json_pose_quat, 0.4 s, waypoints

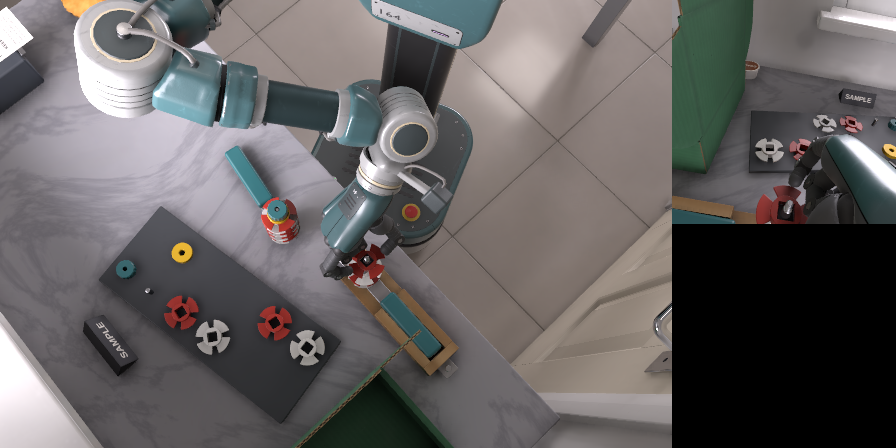R 437 86 108, 24 37 -90, 80 -60 -3, 30, tips 16 16 108, 16 76 108, 6 45 63, -10 42 56, -22 42 51. Camera 609 119 981, -23 -11 -97, -40 92 -1
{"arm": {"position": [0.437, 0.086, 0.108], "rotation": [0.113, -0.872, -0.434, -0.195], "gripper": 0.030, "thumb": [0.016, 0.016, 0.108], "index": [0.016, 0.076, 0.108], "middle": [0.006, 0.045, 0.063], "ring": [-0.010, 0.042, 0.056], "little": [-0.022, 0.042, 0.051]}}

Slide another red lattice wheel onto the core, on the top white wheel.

{"arm": {"position": [0.436, 0.085, 0.099], "rotation": [0.113, -0.872, -0.434, -0.196], "gripper": 0.014, "thumb": [0.016, 0.021, 0.107], "index": [0.017, 0.069, 0.106], "ring": [-0.010, 0.043, 0.056], "little": [-0.022, 0.041, 0.051]}}
